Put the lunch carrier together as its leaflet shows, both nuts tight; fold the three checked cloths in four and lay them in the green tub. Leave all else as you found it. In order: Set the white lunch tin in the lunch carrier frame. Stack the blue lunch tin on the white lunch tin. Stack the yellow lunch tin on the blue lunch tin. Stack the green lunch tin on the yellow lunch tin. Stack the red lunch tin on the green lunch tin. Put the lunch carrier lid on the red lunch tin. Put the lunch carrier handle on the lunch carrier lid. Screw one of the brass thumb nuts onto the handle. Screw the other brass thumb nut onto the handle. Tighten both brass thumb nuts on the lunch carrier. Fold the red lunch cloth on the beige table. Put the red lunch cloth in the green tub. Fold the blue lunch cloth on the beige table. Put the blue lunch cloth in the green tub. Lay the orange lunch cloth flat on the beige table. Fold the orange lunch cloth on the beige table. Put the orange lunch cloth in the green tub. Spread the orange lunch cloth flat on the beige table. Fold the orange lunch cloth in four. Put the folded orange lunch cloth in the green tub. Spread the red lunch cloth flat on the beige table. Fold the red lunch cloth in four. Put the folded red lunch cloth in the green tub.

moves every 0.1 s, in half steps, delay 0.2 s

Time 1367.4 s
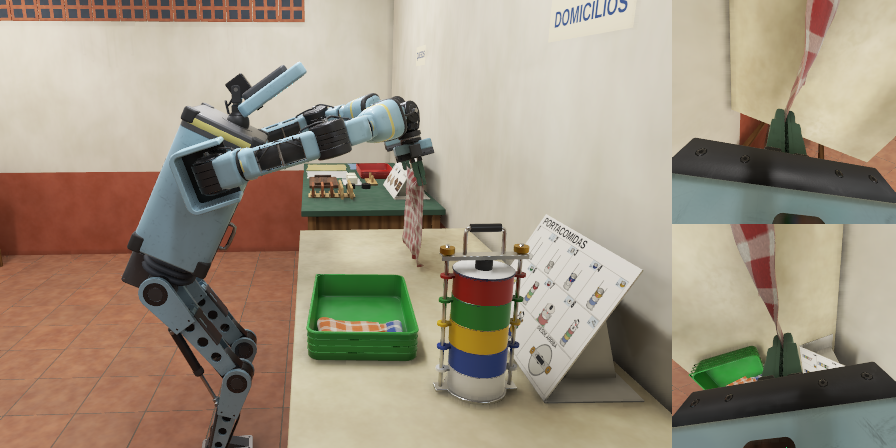C514 R562565646527595485596474507002e493526602 L557564715525596512404526493002e478523747

R474534499 L474536499
R474534499 L472534499
R474532497e498508476 L472532497500500498500
R472530497e496504476 L474532497
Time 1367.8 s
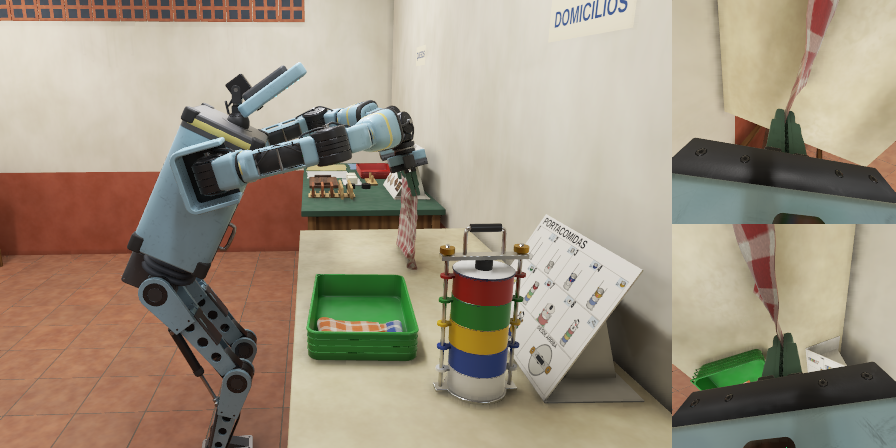C514 R556574646527595485596474507002e494531595 L552573714525596512404526493002e477525755

R470532497500500498500 L472532499
R470534499 L472532499498500498500
R470532499 L472532497
R470532497500502498500 L472534499500500498500
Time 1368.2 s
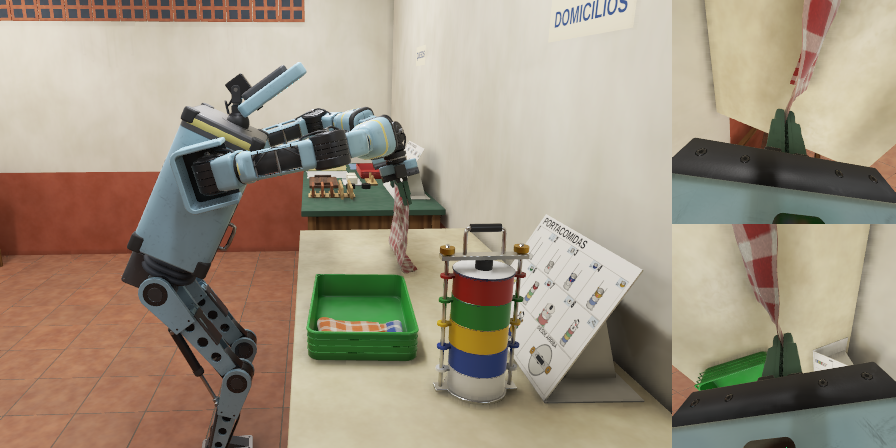C514 R550581645528595485596473507002e493532589 L545580714526596512404527493002e475527761

R472532497 L470532497
R472532497500500498500 L472530497500500498500
R470532499500500498500 L472530497500500496500e494504516
R470530497500500498500 L470532499e492502517
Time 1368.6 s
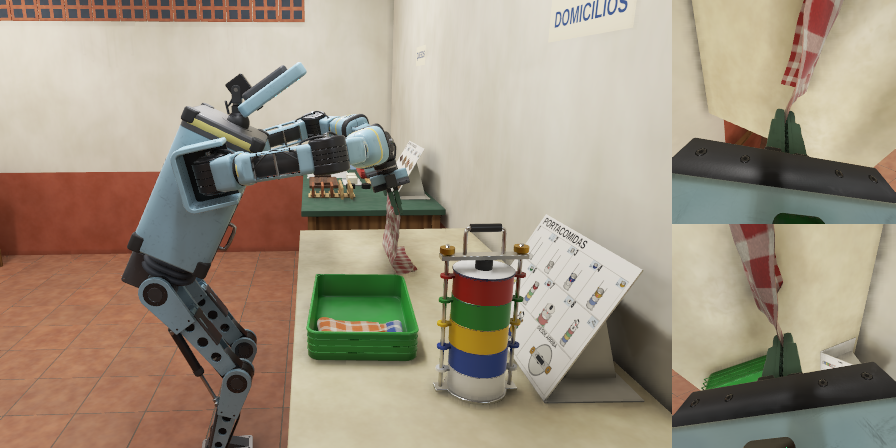C514 R544588645529594484596471507002e493535585 L539587713528595512404529493002e474529766

R470528497500500496500 L468530499500500496500e495502514
R470530497 L470530499
R470528499500500496500 L470528497500500496500
R470532499 L470532497
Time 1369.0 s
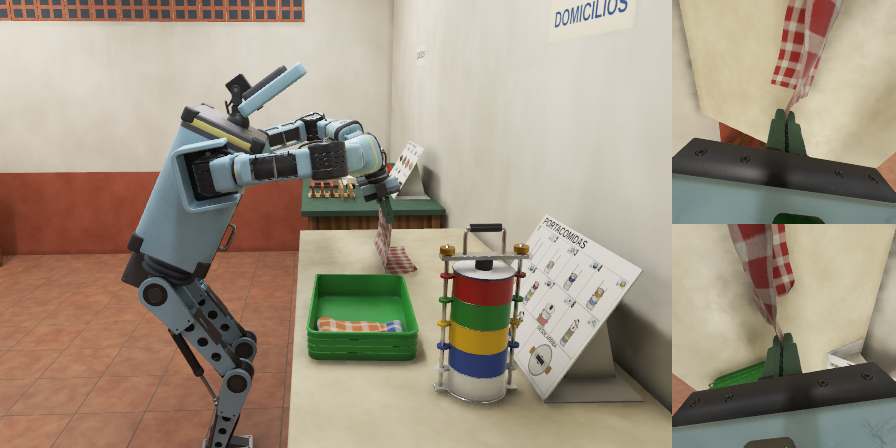C514 R538594645532594485595469507002e492537582 L533594713530594513405531494002e473530769

R470530497500500496500e497508488 L470530499500500496500
R468530497e497508488 L470530499
R468528497500500496500e497512488 L470530497500500496500
R470528499500500496500e499510494 L472530497501500494500
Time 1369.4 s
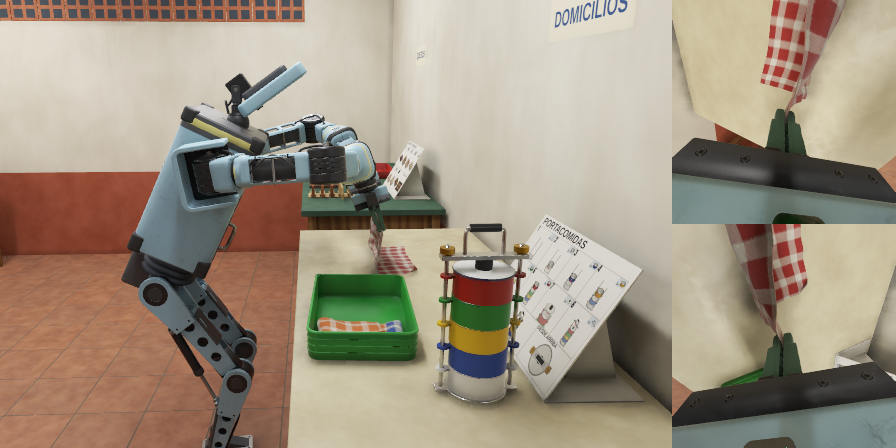C514 R531601644535593485594466507002e492540579 L526601713533593513406534494002e472533772

R470530499500500496500 L470530499
R470530499500502496500 L470530499500500496500
R470528497501502494500 L470528499501500494500
R468528497501500494500 L470530497501500494500
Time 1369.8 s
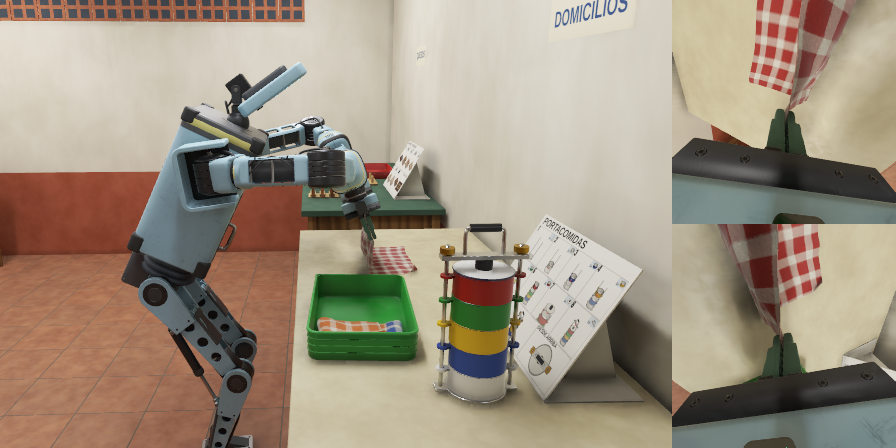C514 R525607644537592485593464507002e491542578 L520607712536593513407537494002e472535773

R468528497501500494500 L470530497501500494500
R470528497501500494500 L470530497501500494500e502510500
R470528499501500494500 L470528499501500494500e502510498
R468528499501500494500 L470528497499500494500e502514498
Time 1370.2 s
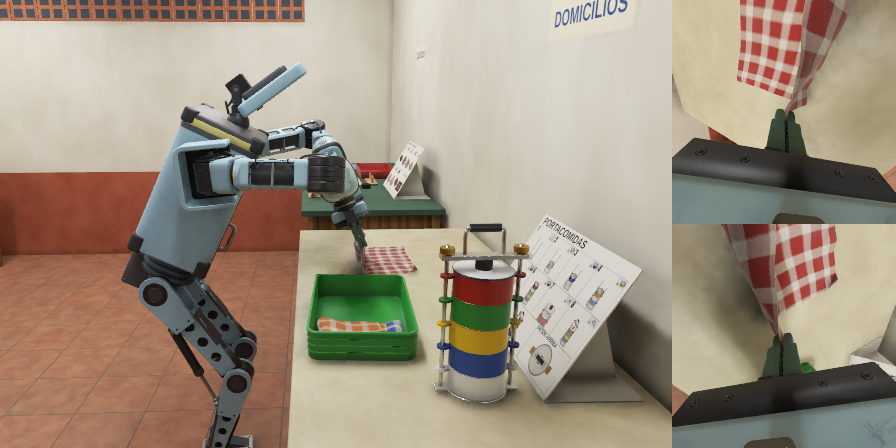C514 R517614643542590485591459506002e491547577 L513614711540591514409541494002e472538774

R468528499501500494500 L470530499
R468528497500500496500 L468530499500500496500
R468526497500500496500 L468528499501500494500
R468526497500500496500 L466526497501500494500
